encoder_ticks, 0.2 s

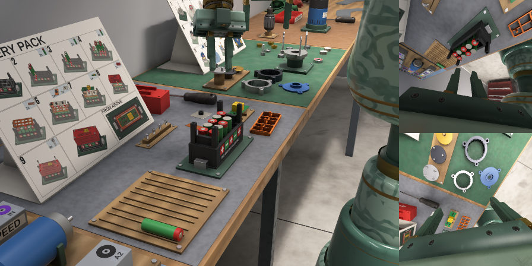R joints 99 43 -117 98 -111 79 -104, 465 -242 204, 0 0 -100, -71 -71 0, 110. L joints 86 11 -109 78 143 -129 70, 398 130 188, -34 47 -82, -72 -68 -9, 25. Torso joints 457. Base. Camera -82 947 467, 50 -76 -42, -84 -55 0
3173,2542,719,3163,785,2949,863,110,3024,2171,808,2938,3671,578,2844,25,457,0,0,2048

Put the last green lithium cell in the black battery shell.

3171,2540,718,3162,784,2948,865,110,3049,2341,846,3164,3567,646,2938,29,459,0,0,2048
